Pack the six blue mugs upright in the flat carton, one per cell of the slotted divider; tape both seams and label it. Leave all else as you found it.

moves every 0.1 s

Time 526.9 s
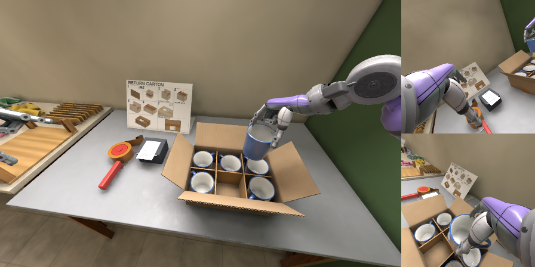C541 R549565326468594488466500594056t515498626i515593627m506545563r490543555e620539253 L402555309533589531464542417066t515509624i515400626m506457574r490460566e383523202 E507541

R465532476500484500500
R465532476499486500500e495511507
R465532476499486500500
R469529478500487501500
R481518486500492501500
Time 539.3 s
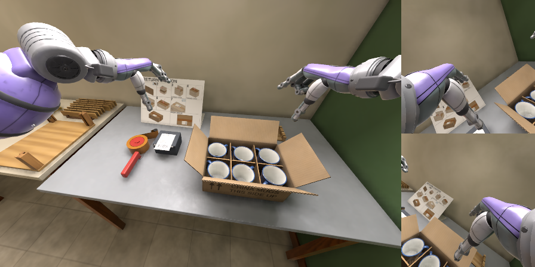C541 R565545337478589539489458590065t515491624i515599626m506543574r490540566e625535241 L471545350533589531465542416096t515513623i521399626m504394625r488393622e392547276 E507541

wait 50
Ri500504499
Rt500497499i500508497m499501505r500500502
Rt499488494i502518492m498512524r499500513
Rt499480489i504522488m497546540r497525542
Rt501478486i505522486m498577529r496562546
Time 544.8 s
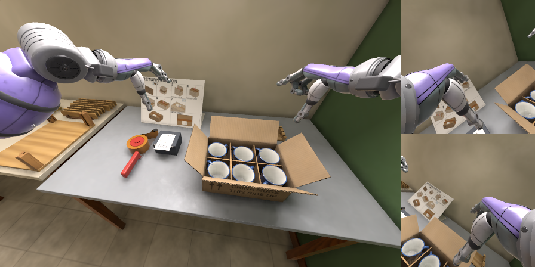C541 R565545337478589539489458590090t514480619i517613621m504557601r489542585e625535241 L471545350533589531465542416096t515513623i521399626m504394625r488393622e392547276 E507541

Rt500485489i504517487m500573508r498588521
Rt501492492i502509491
Ri501504495m501516494
Rr501509494
Rm500501499
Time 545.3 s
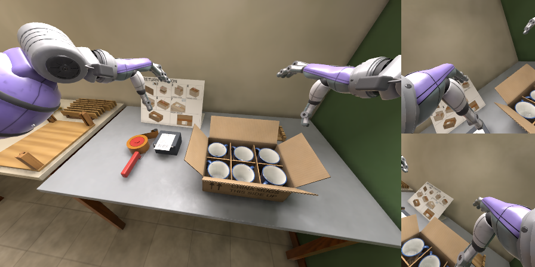C541 R565545337478589539489458590096t515464607i521629608m504630609r487630606e625535241 L471545350533589531465542416096t515513623i521399626m504394625r488393622e392547276 E507541

R504503499499501500500t500503503i500496504m500496503r500496503 L501503500499500500500t500493502i500501500m500503500r500503500
R519513497495503502500t500509508i500490509m500490508r500489509 L505513500495498499500i500502500m500505500r500505500
R535523496491504504500t500512509i500487510m500488510r500488510 L510523499490495499500m500505500r500505500
R544528495489505505500t500510508i500486510m500488509r500488509 L513528499488494499500t500499500i500496499m500499500r500504500
R544528495489506504500t500507505i500486509m500488508r500488508 L512528499489495499500t500491501i500497499m500501500
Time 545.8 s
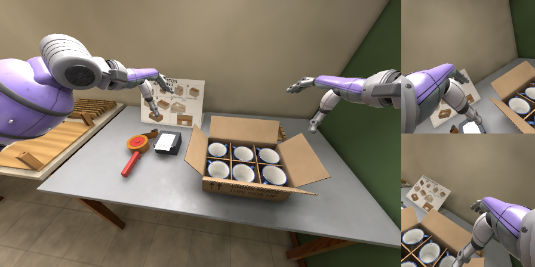C541 R575551335476592532494466594096t515473614i521618617m504620617r488620614e627535234 L474552350532592523469534411090t515506625i521405627m504398625r488398622e395549279 E508541

R543529494489506504500t500504503i500486507m500487507r500487507 L511529499489495499500t499500500i500495499m500503500
R542529494489506504500t500504501i500487504m500487504r500487504 L511528499489495499500t500497500m500502500
R543528494489506504500t500504502i500495502m500489502r500493502 L512528499488495499500t500489501i500505501m500504500
R544529495489506504500t500508504i500498501m500496501r500496500 L512529499488494499500t500499500i500501500m500501500
R543529494489506504500t500508504i500498500m500497500r500497500 L511529500488494499500t500506499
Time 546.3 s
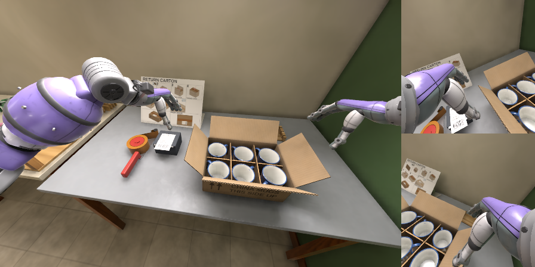C541 R600569331470594514508488599096t515483621i521603625m504601625r488603622e628536227 L480569348533594505480512403079t515496626i521403627m504401625r488400622e401555284 E507541

R540530494490505504500t500511504 L510530500490495499500
R530535496492504503500t500505501i500497501m500497500 L508535499492497500500
R517542498495503501500t500515503i500491501m500494500 L505541499495498500500e503513496
R508548499t500502500i500500499m499500500 L502547500e499515491
R502545500i500503499 L500546500
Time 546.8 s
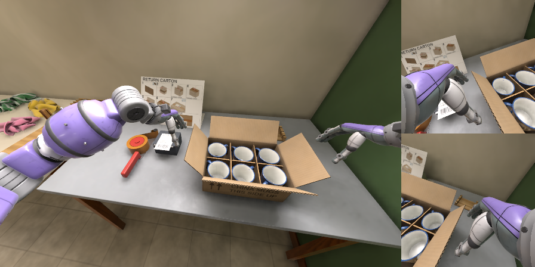C541 R614589329466594505515500599081t515498625i521593627m504596625r488600622e627540228 L484589348534594495486500401090t515505624i521401626m504401625r488400622e404562283 E507541

R500528500t500496499m500503500 L500529499
R500509500 L500509500
hold
hold
R486497502 L513497498
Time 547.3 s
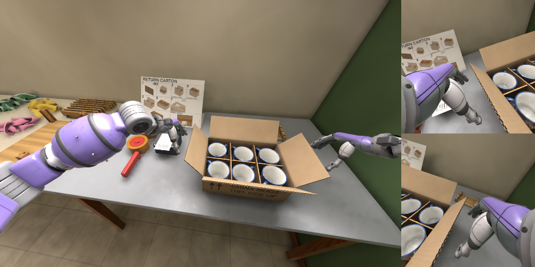C541 R613596329467594505515500599090t515494624i521600626m504599625r488600622e627541228 L484596348534594495486500401090t515505624i521401626m504401625r488400622e404565281 E507541

R473494504e500497504 L527494496
R467494505e499498506 L533494496
R468495505e499500507 L533495496
R466497505 L533496495
R467498505 L533499494i501500499
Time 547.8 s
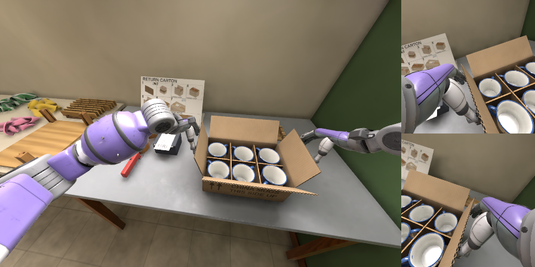C541 R596593331467594505515500599090t515494624i520600626m504599625r488600622e627541232 L502593345534594495486500401090t515506624i520400626m504401625r488400622e415569289 E507541

R466499505 L534499496
R466503505i502499499 L534503495
R468509504 L532509495i502500500e524506508
R470515504 L529514496e522507505
R476521503 L524521497e518510500
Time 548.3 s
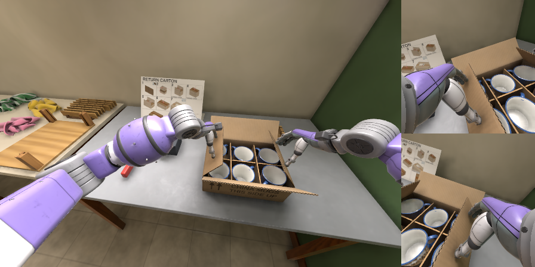C541 R580598334467594505515500599090t515494624i520599624m504599625r488600622e625545238 L518597343534594495486500401090t515506624i520401625m504401625r488400622e429572294 E507541

R480527502 L520527496e515513497
R487531502i502499501 L512532498e509514494
R492533501i502499501 L507533499i502501501e504513493
R498523500i500500501 L502523499i500501500
R500513499i499500500 Li499500500
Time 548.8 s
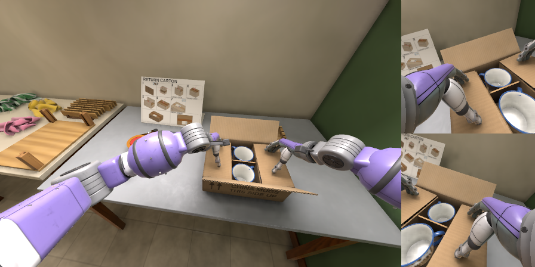C541 R575609335467594507515498599090t515494624i522599625m504599625r488600621e623550243 L523609343534594497486502401090t515506624i522401625m504401625r488399621e434578292 E507541

hold
hold
R497506502499492500500t500498500i500503500m500502500r499501501 Lr499502501
R493506505500485498500t500493499i500507499m500508500r499504501
R491505506501483497500t500488495i500512495m500513496r499512497 L500506501
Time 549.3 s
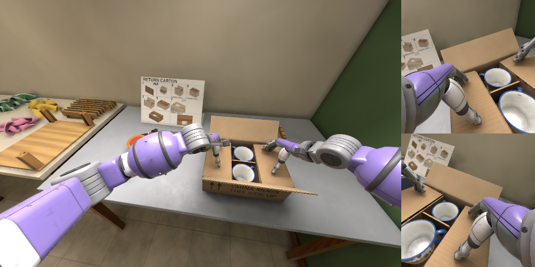C541 R573610336468595505505497600096t515491624i521603625m504602625r488603622e622551244 L523609343534594497486502401090t515506624i521401625m504401625r488399621e433578292 E507541

R492504506501482497500t500485493i500515492m500515493r499515494
R492503506502482497500t503484490i500514491m500517489r499524485
R492503505502482496500t504487492i500513491r499519486 Lr498502501
R492502505502482496500t498489492m500508495r500510492
R493502505502483496500t496493494r501499500
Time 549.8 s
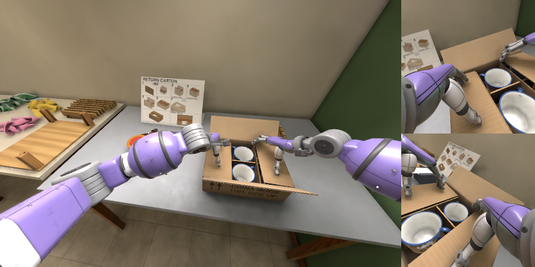C541 R568610338475597498469494595096t518468611i521623613m504624613r487630606e620552250 L523609343534594498486502401090t515506624i521401625m504401625r488400621e434578292 E507541

R492502506503483497500r501495503e494500512
R492502506503483497500t495499498r501496503 Lr499501501
R492502506503483496500t498503502i500499501m500499500
R492502506503483496500t499508506i500497502m500497501r500499501
R492502506504482497500t500512508i499494503m500496501
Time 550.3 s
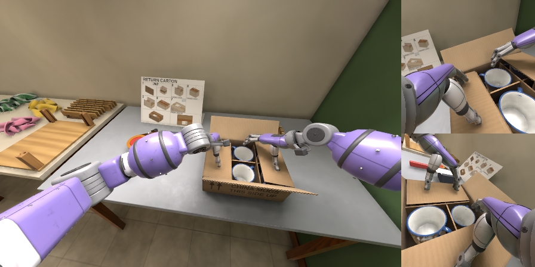C541 R564611341483599496440493580096t516466609i521622613m504623614r488625610e616553257 L523609343534594497486502401090t515506624i521401625m504401625r487400621e434578292 E507541

R491503506504482497500t500513508i500494503
R491504506503482497500t499502502i500503498m500502499
R491504506503483496500t498499500
R491504506504483497500
R492503506504483497500
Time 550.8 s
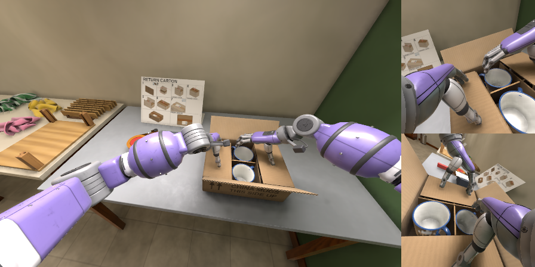C541 R559612343491600498417494556096t517469612i521623612m504624613r488625610e610555264 L523609343534594498486502401090t515506624i521401625m504401625r487400621e434578292 E507541

R492504506503483497500t496501500
R492504506503483497500
R491504506503482497500t495501500 Lr499502501
R491503506503482496500t497502501e485498516
R491503506503483496500e485497515
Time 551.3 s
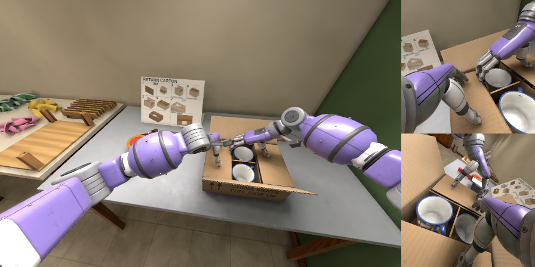C541 R555613346499600501404499526096t514468611i521623612m504624613r488625610e602556272 L523609343534594498486503401090t515506624i521401625m504401625r488400622e434578292 E507541

R492503505503484497500t499503502e486499513
R496503504502490499500
R499502502501496500500t499503502 Lr499501501
Rt499503502
hold
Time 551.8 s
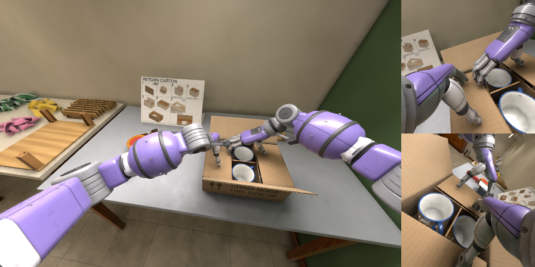C541 R553613347501600504401500514096t514469611i521623612m504624613r488625610e598555276 L523609343534594498486503401090t515506624i521401625m504401625r487400622e434578292 E507541

L499503500
L499484500
Rt500502501 L499464500498502500500
L499462498500507501500
L499474496502513502500r501499499
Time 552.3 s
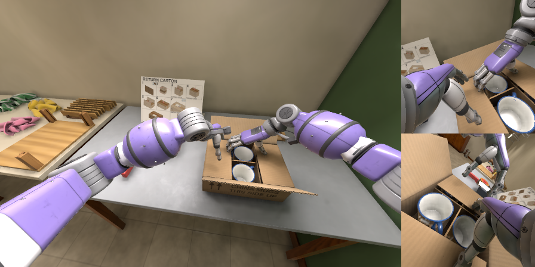C541 R553613347500600504401500514096t515469611i521623612m505624613r488625610e598555276 L523596341532595495479502402090t515506624i521401625m504401625r487401623e433573295 E507541

Rm499500501 L499481495502517502500
L499482494503518502500
L499482494503518503500
Rt500501501 L499483494503518503500e492484505
L499483495503519502500e493484505
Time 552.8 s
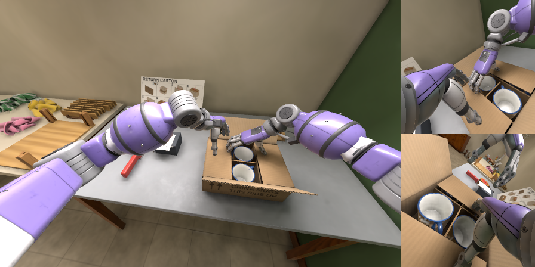C541 R553613347500600504401500514096t515469611i521623612m504625613r488625610e598555276 L522588338526596491451505413090t515506624i521401625m504401625r488400622e429566298 E507541

L499484494503518502500e495486504
R500503500 L500484494503518503500
L500484492504518503500
Rm499500500 L500489484504518502500
L500494475503518502500
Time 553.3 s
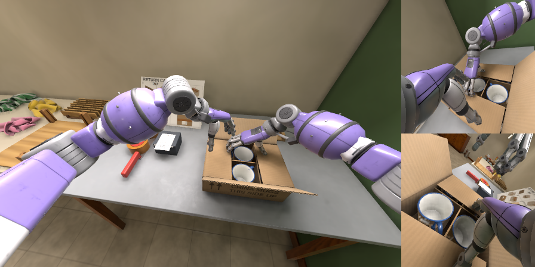C541 R553613347500600504401500514096t515469612i521623612m504625613r488625610e598556276 L522580332517598491422508438090t515506624i521401625m504401625r488400622e427560300 E507541

L500497467503518503500
L500499464503518503500
L500500463503518503500
L500501462503518503500
L501501463503518503500
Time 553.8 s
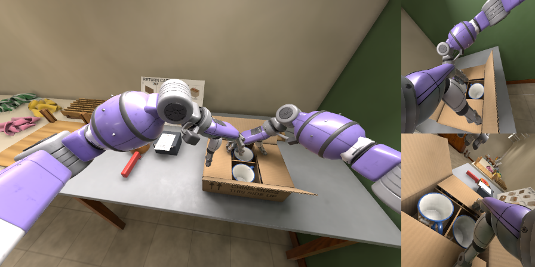C541 R553613347500600504401500514096t515469612i521623612m504625613r488625610e598556276 L521579312509599493406506468090t515506624i521401625m504401625r488400622e425560299 E507541

L501501463503518503500
L501500462503518503500
Rm500499501 L500500462503518503500e503496504
L500500463503518503500
L500502464502518503500
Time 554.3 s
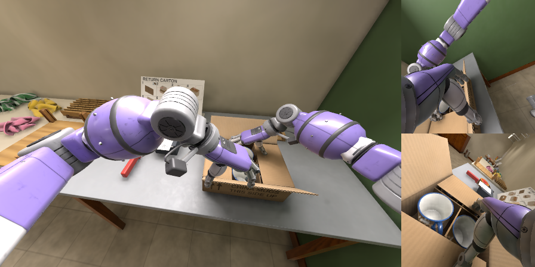C541 R553613347500600504401500514096t515469612i521623612m504625614r488625610e598555276 L521579292502600498400502501090t515506624i521401625m504401625r488400622e427558300 E507541

L501510471502515502500
L501521479502511501500
L500533491
L501537503
L502521518
